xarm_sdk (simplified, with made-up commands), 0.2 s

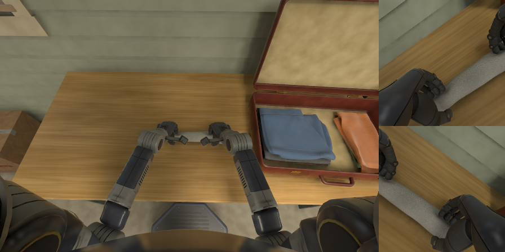R 452 -98 835, 2 14 -99, 99 11 3, 42, tips 15 20 124, 21 78 125, 4 78 125, -12 74 121, -27 76 109. L 453 78 834, 1 -14 -99, -100 9 -2, 38, tips 15 -23 124, 21 -76 125, 4 -76 125, -12 -75 122, -27 -74 109. Base. Head 1 60. Camera 99 1 1560, 50 1 -87, 2 -100 0
right.set_servo_cartesian([452.5, -97.9, 835.4, 178.0, -8.0, 96.5])
right.set_gripper_position(374)
right.move_thumb(15.1, 20.4, 124.3)
right.move_index(20.9, 77.6, 125.3)
right.move_middle(4.4, 77.7, 125.2)
right.move_ring(-12.3, 74.4, 121.2)
right.move_little(-27.3, 75.7, 109.4)
left.set_servo_cartesian([452.9, 77.9, 834.2, -178.7, -8.2, -95.3])
left.set_gripper_position(340)
left.move_thumb(14.9, -22.6, 124.3)
left.move_index(20.9, -76.2, 125.1)
left.move_middle(4.1, -75.9, 125.2)
left.move_ring(-12.3, -74.7, 121.6)
left.move_little(-27.4, -73.5, 109.5)
base.move(0.0, 0.0, 0.0)
head.move(1.0, 60.1)

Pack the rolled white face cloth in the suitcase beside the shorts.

right.set_servo_cartesian([450.7, -97.9, 831.9, 173.1, -7.5, 97.1])
right.set_gripper_position(393)
right.move_thumb(15.1, 18.8, 124.4)
right.move_index(21.9, 77.6, 125.3)
right.move_middle(4.4, 76.7, 125.1)
right.move_ring(-12.3, 75.3, 121.2)
right.move_little(-27.3, 77.1, 109.4)
left.set_servo_cartesian([451.1, 77.8, 830.7, -173.8, -7.6, -95.9])
left.set_gripper_position(359)
left.move_thumb(15.0, -21.2, 124.3)
left.move_index(20.9, -76.6, 125.0)
left.move_middle(4.1, -76.8, 125.6)
left.move_ring(-12.3, -73.4, 121.1)
left.move_little(-27.4, -75.5, 109.5)
base.move(0.1, -0.1, 0.0)
head.move(1.1, 59.9)
